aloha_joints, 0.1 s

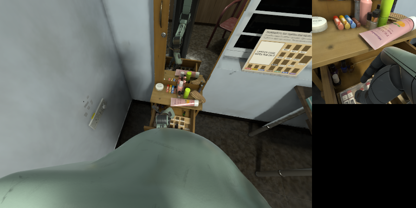R joints -9 -8 98 -13 -54 66, 546 74 94, 20 40 -89, 73 -67 -14, 10, tips 20 36 149, 21 76 150, 8 53 90, -14 48 80. Torso joints 591. Base. Camera 95 17 1005, 50 13 -86, 25 -97 0
[-0.164, -0.138, 1.703, -0.223, -0.950, 1.155, 0.08, 0.020, 0.036, 0.149, 0.021, 0.076, 0.150, 0.008, 0.053, 0.090, -0.014, 0.048, 0.080, 0.591, 0.000, 0.000, 0.000]

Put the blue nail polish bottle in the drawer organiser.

[-0.180, -0.140, 1.660, -0.289, -0.874, 1.348, 0.08, 0.020, 0.037, 0.149, 0.021, 0.076, 0.151, 0.007, 0.053, 0.090, -0.013, 0.048, 0.080, 0.591, 0.000, 0.000, 0.000]
